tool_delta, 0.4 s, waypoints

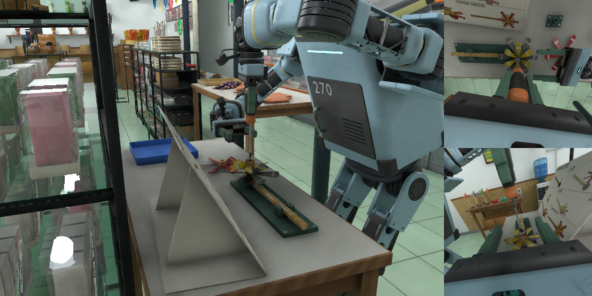R 54 281 1077, 32 0 -95, -95 -1 -32, 70. L 74 189 1018, -1 100 -2, -14 2 99, 29. Base. Camera 432, -1 29 96, 100 2 0

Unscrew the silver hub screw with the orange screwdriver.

R500500500500500500500 L499496504500500401471 B500500500
